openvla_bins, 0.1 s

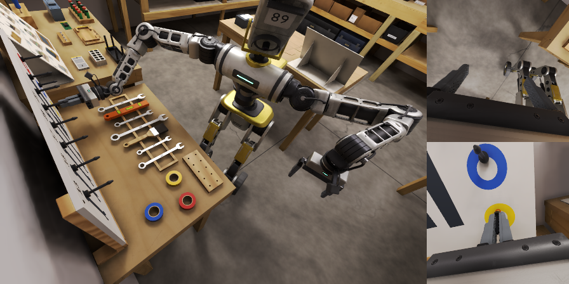R -620 -159 786, -76 43 -48, -63 -67 39, 7. L 323 142 653, -16 59 79, -81 -54 24, 110. Base. Camera 760, 16 -59 -79

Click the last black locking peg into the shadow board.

124 130 126 128 128 128 0 128 128 128 128 128 128 255 128 128 128
